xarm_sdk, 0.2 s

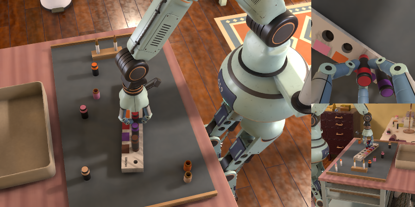R 456 88 76, -1 0 -100, 13 99 0, 17, tips 0 -15 145, 15 10 145, -14 8 145. Base. Camera 596 783 1073, -18 -58 -79, -96 27 2
arm.set_servo_cartesian([456.1, 87.6, 76.0, -180.0, -0.4, 172.3])
arm.set_gripper_position(99)
arm.move_thumb(0.0, -15.0, 145.1)
arm.move_index(14.9, 9.7, 145.3)
arm.move_middle(-13.6, 8.4, 145.0)
base.move(0.0, 0.0, 0.0)

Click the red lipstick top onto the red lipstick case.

arm.set_servo_cartesian([456.1, 87.6, 78.1, -180.0, -0.3, 172.2])
arm.set_gripper_position(95)
arm.move_thumb(0.0, 10.3, 129.4)
arm.move_index(-16.8, -9.1, 121.0)
arm.move_middle(16.8, -8.9, 121.4)
base.move(-0.1, 0.0, 0.0)
